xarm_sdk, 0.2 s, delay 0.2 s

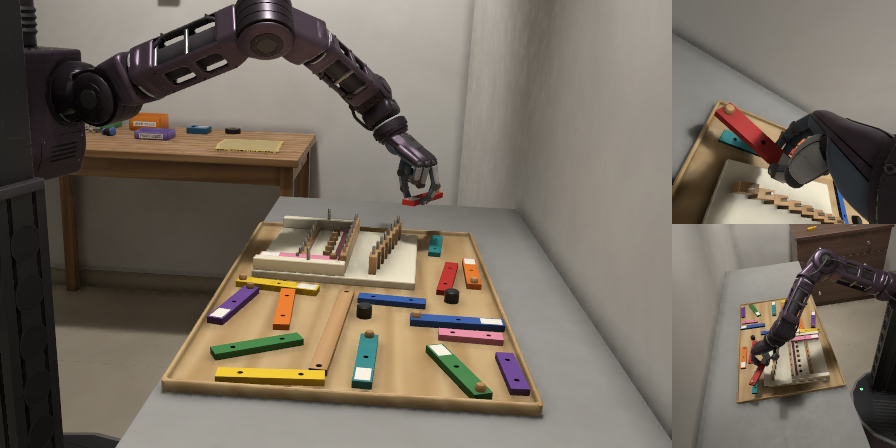R 283 -660 104, -2 0 -100, -15 -99 1, 19, tips 13 23 104, 20 56 105, 6 54 105, -8 33 50, -18 33 45. Base. Camera -951 -922 401, 91 31 -27, 33 -94 4
arm.set_servo_cartesian([283.2, -660.4, 104.2, 179.6, 1.4, -8.9])
arm.set_gripper_position(202)
arm.move_thumb(12.9, 23.3, 103.9)
arm.move_index(19.8, 55.7, 104.9)
arm.move_middle(5.7, 54.4, 104.8)
arm.move_ring(-7.9, 33.4, 49.6)
arm.move_little(-17.6, 32.9, 44.6)
base.move(0.0, 0.0, 0.0)

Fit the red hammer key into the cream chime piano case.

arm.set_servo_cartesian([263.2, -548.5, 104.5, 180.0, 3.7, -46.3])
arm.set_gripper_position(46)
arm.move_thumb(14.0, 32.3, 101.4)
arm.move_index(19.1, 52.5, 104.0)
arm.move_middle(5.3, 50.0, 103.3)
arm.move_ring(-7.9, 34.0, 48.5)
arm.move_little(-17.6, 33.9, 43.8)
base.move(0.1, 0.1, 0.0)
